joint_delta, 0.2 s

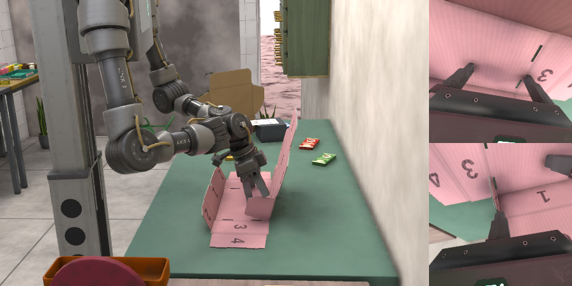R joints 5 20 -40 103 -7 -76 57, 443 -169 91, 42 -1 -91, 10 99 3, 0. L joints 12 0 -45 76 -9 -76 47, 417 17 16, 18 -2 -98, 13 99 0, 110. Torso joints 924. Base. Camera 319 -1483 654, -1 95 -30, 100 -1 -4

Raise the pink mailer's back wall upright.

R510529435495552526517501 L504498497471507521504501 T498 B500500500
